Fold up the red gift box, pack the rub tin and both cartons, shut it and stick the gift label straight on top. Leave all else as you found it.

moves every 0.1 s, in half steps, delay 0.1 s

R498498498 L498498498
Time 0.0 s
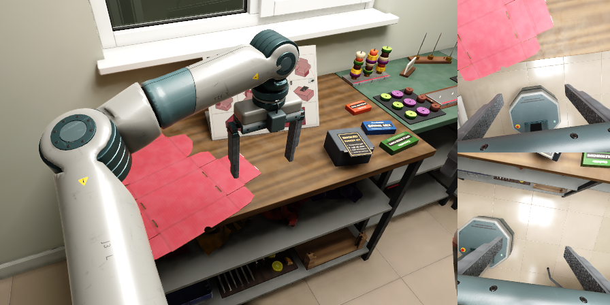C542 R634621377500600500592500539128e696548319 L521627381500600500592500539128e451574334

B503499505
B512495518
R498498498 B524491535
B536487551
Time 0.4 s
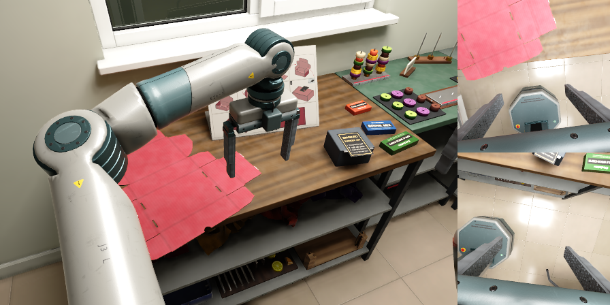C542 R630621381500600500591500542128e694548323 L517626382500600500591500542128e450574334

B545484562
B550483569
B550483570
B546485566
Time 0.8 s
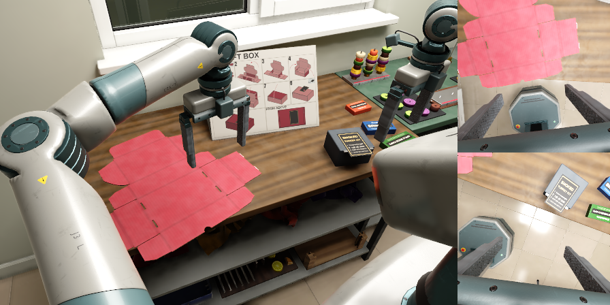C542 R607622409500600500583500555128e678548363 L495627393500600499583500555128e435574333

B539487557
B529490544
B518493527
hold
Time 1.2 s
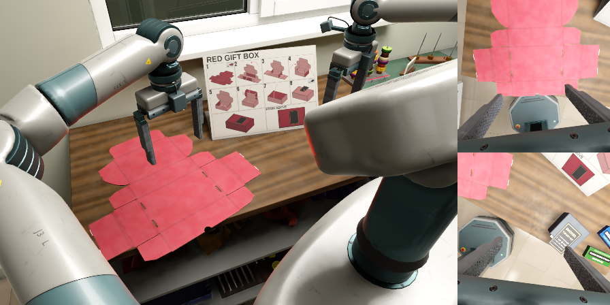C542 R575621433500600499573500569128e656547398 L468627397500600500573500569128e421574328

hold
L504496494
hold
hold
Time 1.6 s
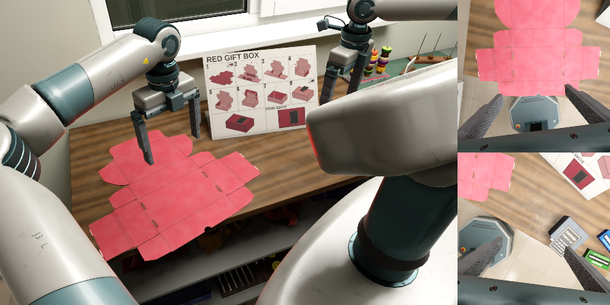C542 R575621433500600500572500569128e653548401 L468626397500600500572500569128e420574328

hold
hold
hold
hold
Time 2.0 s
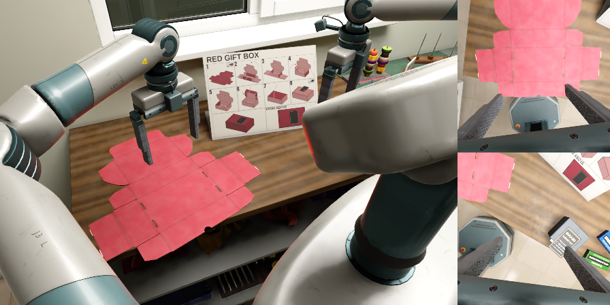C542 R574621434500600500572500569128e653548402 L467627397500600500572500569128e420574328

hold
hold
hold
hold
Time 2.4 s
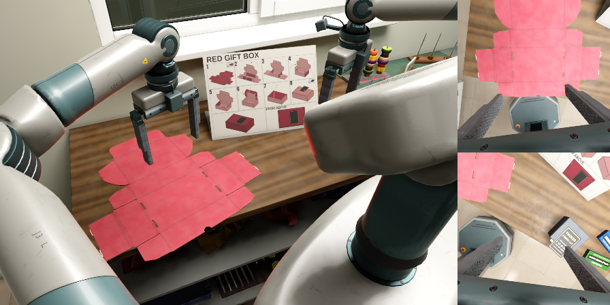C542 R574621434500600500572500569128e653548402 L467627397500600500572500569128e420574328

R502500496
R504502496500502502500
R506508496498506504500
R508512497498508504500e514528505
R510516497496510506500e518536507
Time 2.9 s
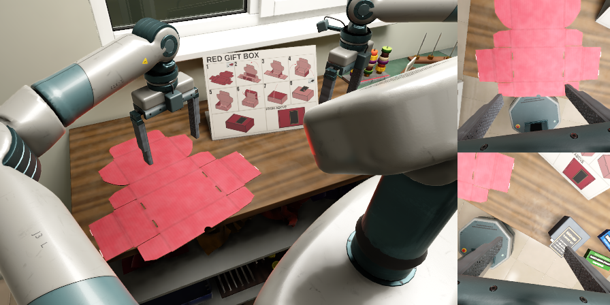C542 R575622434499600499573501568128e654549402 L467627397500600500572500569128e420574328

R510522497496512506500e519544509
R508528497495512508500e521550510
R508532495493514508500e521558512
R504536494493514508500e523566514
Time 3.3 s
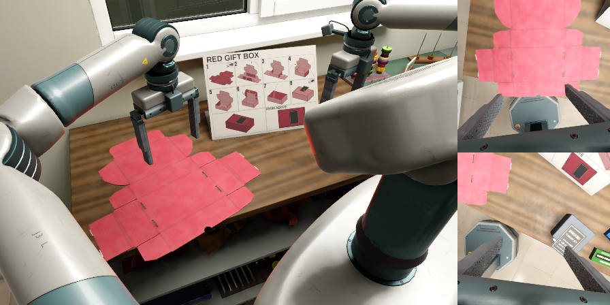C542 R576626434495600497577506564128e657555402 L467627397500600500572500569128e420574328

R501540492491514507500e521572518
R495546492489514509500e516578521
R489550489489514509500e512584525
R481552487489512509500e508590529
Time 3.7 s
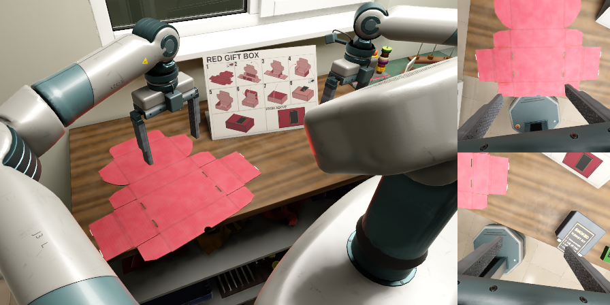C542 R577632433491599493581511558128e661565404 L467627397500600500572500569128e420574328

R473554484489512509500e499596534
R465554483487510507500e493598540
R455552483487508507500e483598545
R447550480488506505500e472594550
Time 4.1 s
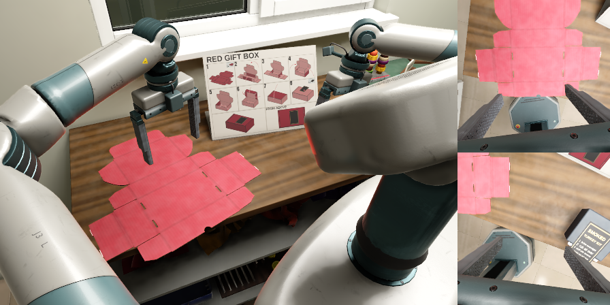C542 R572641431484598487584520551128e662579408 L467627397500600500572500569128e420574328

R440548477490504505500e462588553
R432544475492502503500
R428540475492500501500
R424534474494498500500e433564559 Le504502504
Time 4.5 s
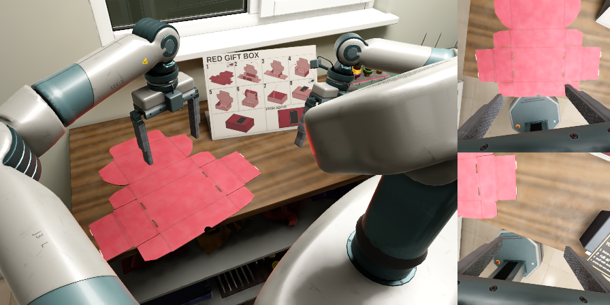C542 R563649428482597482584525547128e657592415 L467627397500600500572500569128e420574328

R422530474496496498500e427556563
R420524474498494498500e421542560
R420518474502492496500e411532562
R424512474504492494500e411518558
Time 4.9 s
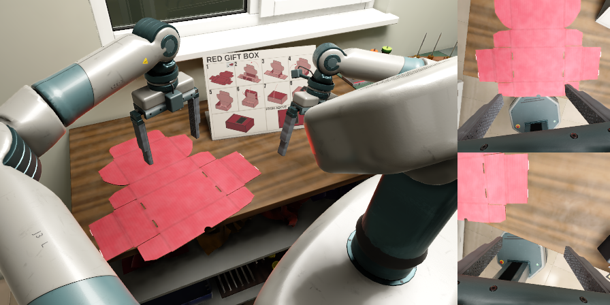C542 R551654425483596479584526548128e647601425 L467627397500600500572500569128e420574328

R428506477507492492500e410508555
R432502477509492493500e414500550
R437498481511492493500e410492545
R443496484511494491500e419484540
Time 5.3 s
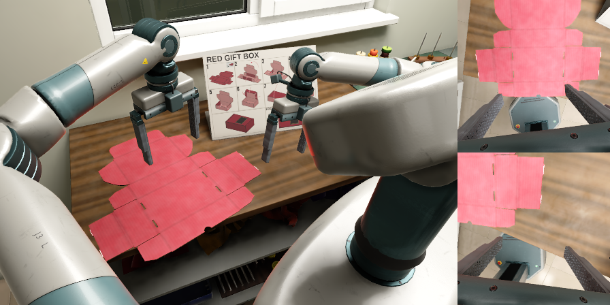C542 R540656422488597481582521553128e633604433 L467627397500600500572500569128e420574328

R447494486513494491500e419476536 Le502498504
R453492488513494491500e421472532
R459492489515494491500e428468527 Le502504502
R464490493515496493500e436468521 Le502506502
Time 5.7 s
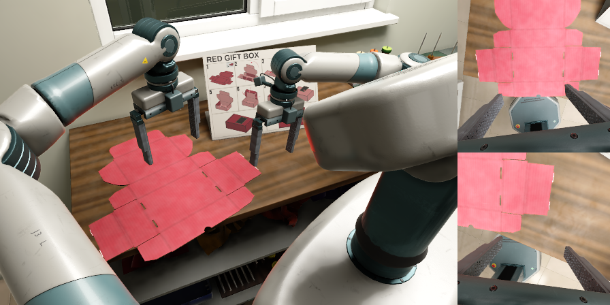C542 R532655420493599487581513557128e621600439 L467627397500600500572500569128e420574328

R468488496515496493500e443464518
R474488496515498493500e447466514
R480488497512498495500e457472511
R484488499510498495500e463478509
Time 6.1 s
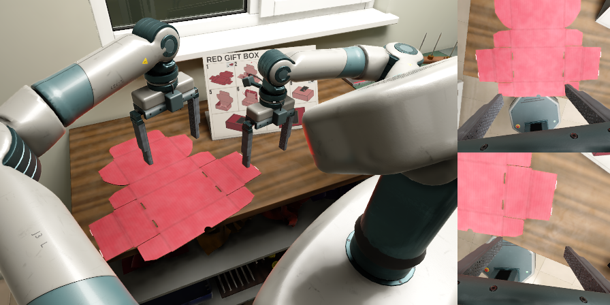C542 R527654420497600495581505559128e611595443 L467627397500600500572500569128e420574328

R488490499508498497500e473482506
R490494499506498496500e476482504
Re486492503
R496494498
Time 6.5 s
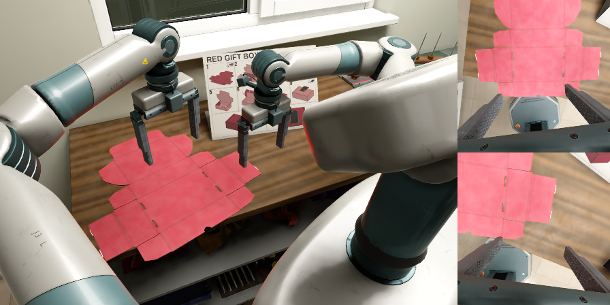C542 R525653420500600499580501560128e607592444 L467627397500600500572500569128e420574328

R498496498502500500500
hold
hold
hold
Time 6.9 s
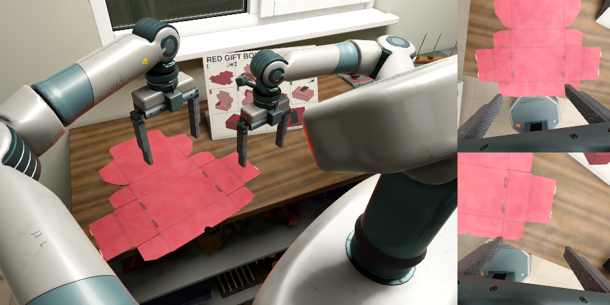C542 R524653420500600500580500560128e606591444 L467627397500600500572500569128e420574328

hold
hold
R500496494
hold
hold
R498496496
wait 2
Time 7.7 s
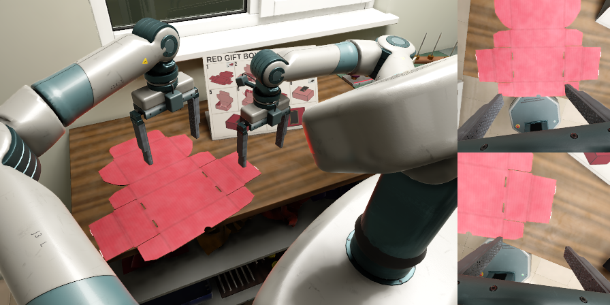C542 R524652420500600500580500560128e605591444 L467627397500600500572500569128e420574328

hold
R500538496500500500460 L477522462500504500460
R498580494500500500460 L451546428500506500460
R497616492500500498460 L428568396500508500460
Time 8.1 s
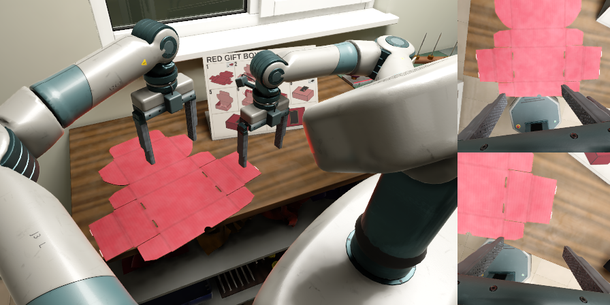C542 R524654420500600500580500560107e605591444 L466628395500600500573500569098e419574328

R493622489500500498460 L418574384500508500460
R495592492502500500460e492538503 L419576380500510500460
R498554494502500502461e496520502 L421578380500510500466e423554380
L423578382500510500500
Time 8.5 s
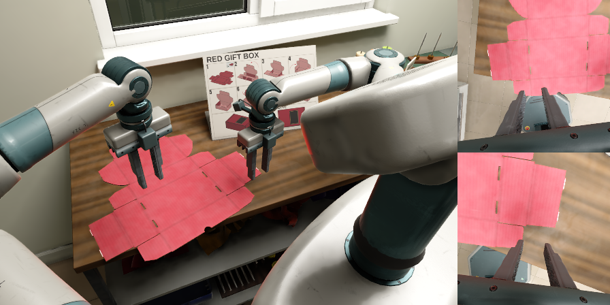C542 R523672419501600500580500560028e604599445 L453640378500600500576500565018e406582312

R500502498 L423580382500510500500
R500500498500500500500 L428592392500510500500
L439608405498508500500
L461626437
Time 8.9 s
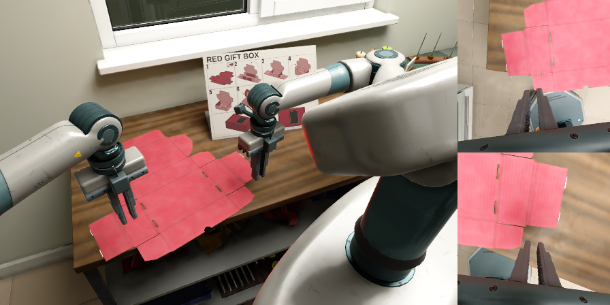C542 R523673419500600500580500560014e604600444 L441653361500600501579500561013e395591293

L482634467
L497604486
hold
L500522498
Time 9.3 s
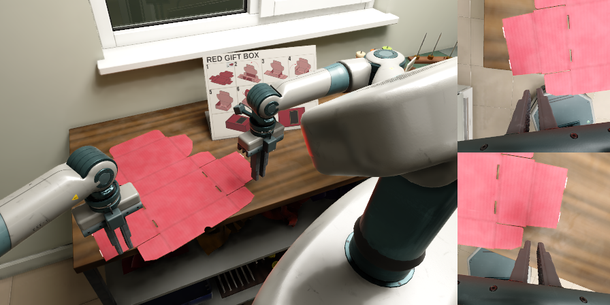C542 R523674419500600500580500560014e604600444 L438672356500600500580500560013e392603284

hold
L500500498
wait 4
L500496496
hold
hold
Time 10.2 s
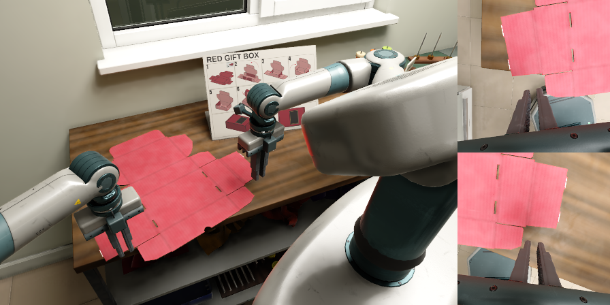C542 R523673419500600500580500560014e604600444 L438673355500600500580500560013e392605284

hold
hold
R496540498 L506540502
R490576497 L510578507e507542513
R490588495 L510590507
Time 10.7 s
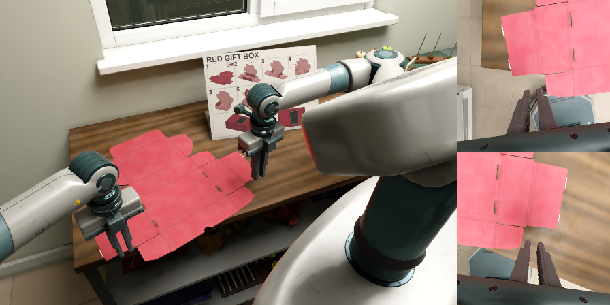C542 R523674419500600500580500560014e604600444 L438674355500600500580500560013e392605284

R492570495 L508572505
R496538496 L504540502
L504518498
R500506498
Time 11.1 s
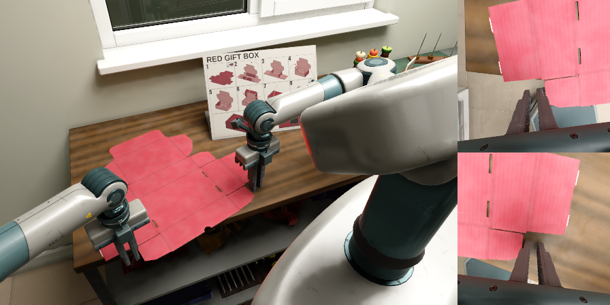C542 R522686418500600500580500560014e601606445 L439686356500600500580500560013e393612286

hold
hold
hold
R493502491 L508494505
R487498487 L515490509
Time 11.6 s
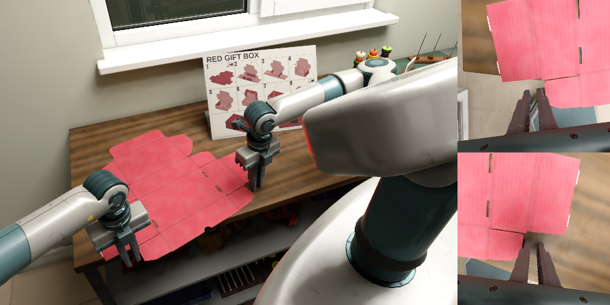C542 R522686418500600500580500560014e602606445 L439687356500600500580500560013e393613286

R485492485 L517484511
R487484487 L512480507
R489470489 L508470505
R487456487 L514458505
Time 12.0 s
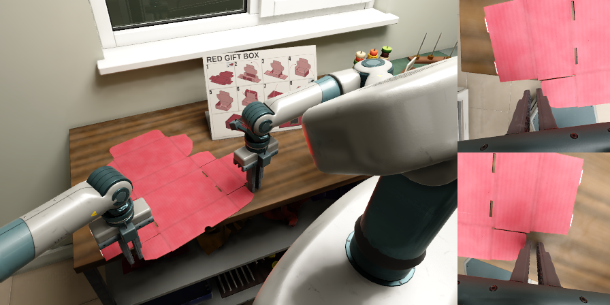C542 R521686417501600500580499560013e599606445 L441686358499600499580501560012e394612288

R483450485 L517452509
R481450483 L521452512
R479458482 L521460514
R483466485 L517470511
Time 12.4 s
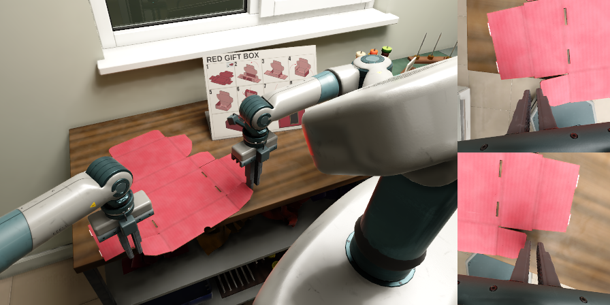C542 R519679416501600501580499560013e597604445 L442679358499600499580502560012e394608290

R504486502 L496488494
R527508518 L474510478
R532540522 L468542474502500498500
R525562514e527522494 L479564480
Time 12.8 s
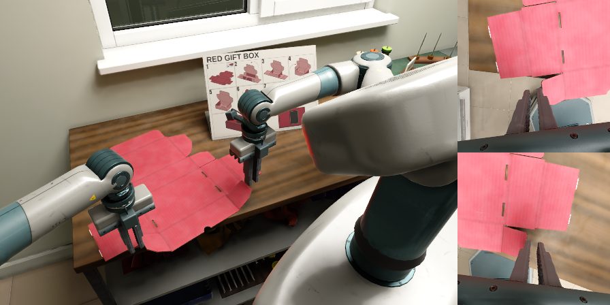C542 R519676416501600500580499560014e598602445 L442676359499600500580501560013e394607290

R504558498e498526498 L500558494
R487536489498500502500e484518501 L514536507502500498500
R481506485489500515500e520510496 L519506513511500485500
R481484483478500530500e567502487 L521486514522500470500
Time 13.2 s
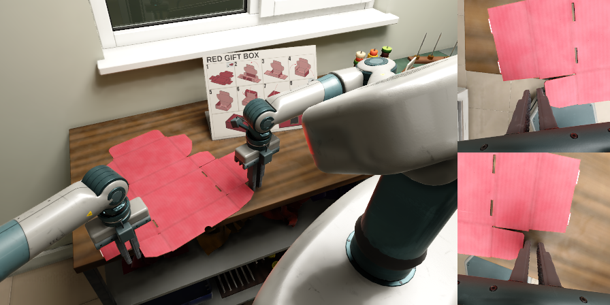C542 R521685418500600500580500560014e601606445 L440685357500600500580500560013e393612286

R479470480471500542500 L523472514531500460500
R474462476469500544500 L529464518533500458500
R464462471478500532500 L536464525526500468500e494514451
R458466467 L542468529515500481500
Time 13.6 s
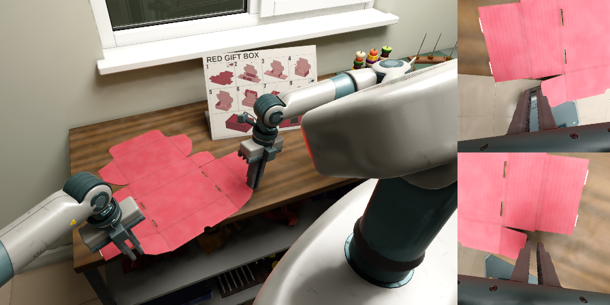C542 R519682416484598488578521559013e612606442 L443682359516598512578480559012e391615276

R449470460498500502500 L549470536502500496500
R449472460507500488500 L549470538491500511500
R445470458518500477500 L555468540482500525500
R443472454526500468500 L559472541475500534500
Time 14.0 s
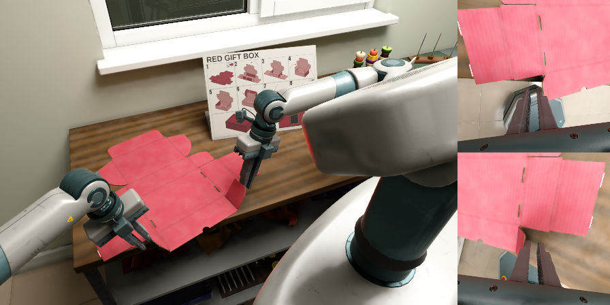C542 R513678411477596483577529557014e608605443 L449678363524596517577471557013e392614279

R437482451529500466500 L565484545475500536500
R436498449524500468500 L565500547478500532500
R445524456518500479500 L555524540484500521500
R460544467 L540544527
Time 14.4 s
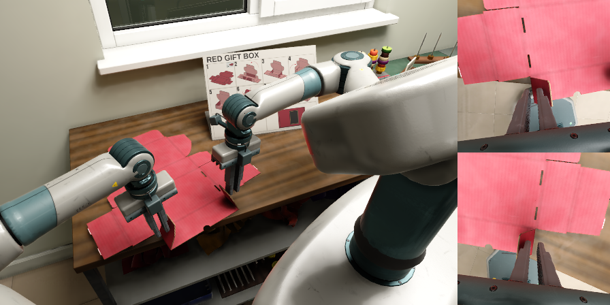C542 R502675404495600496580506560014e580602447 L459675371505600504580494560013e400607304

R479556480504500496500 L523554512
R493554491 L510554503500500502500
R498540496 L502538500
R502514500 L500514498
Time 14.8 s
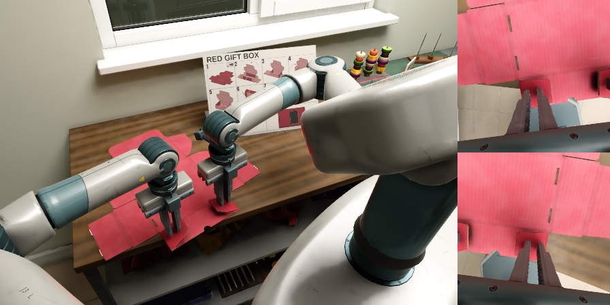C542 R497682400500600500580500560014e568606446 L464682375500600500580500560013e406610314

R502454500 L498454498
R504400506e508436505 L492400497
R506370531 L466368501
R509374563 L435374505
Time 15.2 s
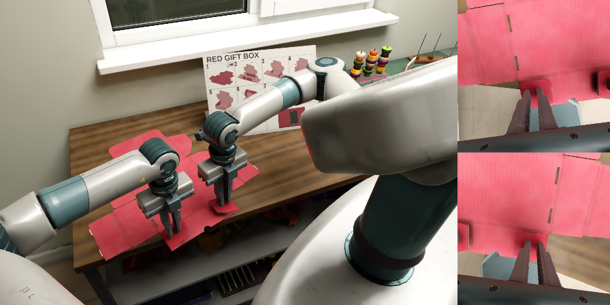C542 R497679400500600500580500560014e568604446 L464679375500600500580500560013e405609313

R512416605 L393416514
R511456643 L358458527e472472450
R502490667 L338492544e477490458
R491506678 L331506560
